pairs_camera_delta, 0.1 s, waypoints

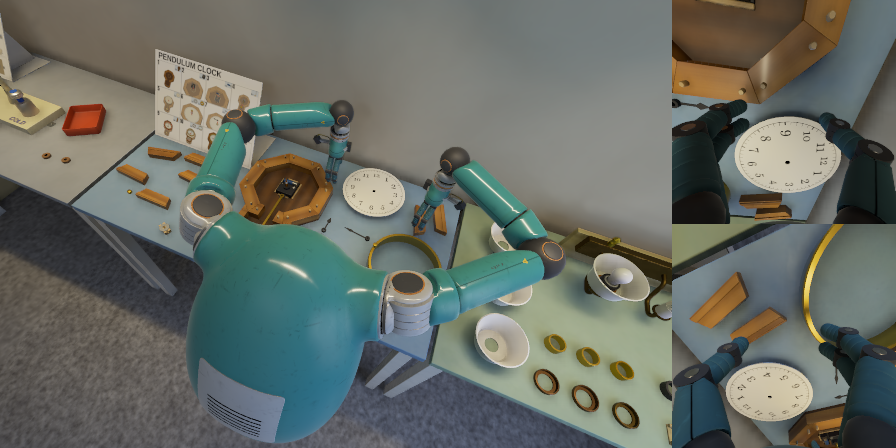R 285 -26 1001, -8 57 82, -63 60 -48, 80, tips 0 -49 145, 12 48 147, -12 48 147. L 0 -193 1122, -7 57 82, 30 -77 56, 80, tips 0 49 146, 12 -48 147, -12 -48 146. Base. Camera 907, 7 -56 -82

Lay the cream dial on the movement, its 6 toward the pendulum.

R: position x=-9 y=-15 z=+26 rotation rx=+0.8 ry=-2.0 rz=-2.9 grip=+1 thumb thumb_x=+0 thumb_y=+0 thumb_z=+0 index index_x=+0 index_y=+0 index_z=+0 middle middle_x=+0 middle_y=+0 middle_z=+0 | L: position x=+18 y=-12 z=+15 rotation rx=-0.2 ry=+6.3 rz=+8.7 grip=-1 thumb thumb_x=+0 thumb_y=+0 thumb_z=+0 index index_x=+0 index_y=+0 index_z=+0 | base forward=+0 left=+0 turn_left=+0.0
